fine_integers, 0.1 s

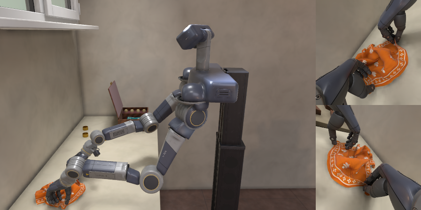R 657 86 817, 9 5 -99, 83 55 10, 0, tips 15 36 125, 21 49 125, 5 50 127, -13 47 122, -27 48 110. L 632 262 823, 2 0 -100, -94 35 -2, 30, tips 15 -26 124, 22 -71 127, 3 -70 126, -14 -73 122, -30 -73 110. Base. Camera 116 1115 1542, 10 -95 -29, -99 -11 0
65729,8568,81684,14553,27223,1381,0,1539,3645,12538,2117,4945,12538,515,4989,12714,-1252,4707,12194,-2724,4848,10957,63205,26159,82332,-17873,25687,-221,2953,1511,-2583,12435,2180,-7102,12668,343,-6971,12628,-1386,-7313,12228,-2954,-7339,11049,0,0,0

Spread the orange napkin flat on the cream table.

65691,8590,81512,14551,27221,1401,0,2109,7949,10161,1833,2625,11355,494,3508,11904,-1249,4767,12188,-2717,4843,10957,63677,25874,82410,-17321,26088,-238,5069,1514,-1433,12460,2077,-7925,12498,465,-7889,12514,-1278,-7833,12154,-2799,-7971,10952,-2,-18,0
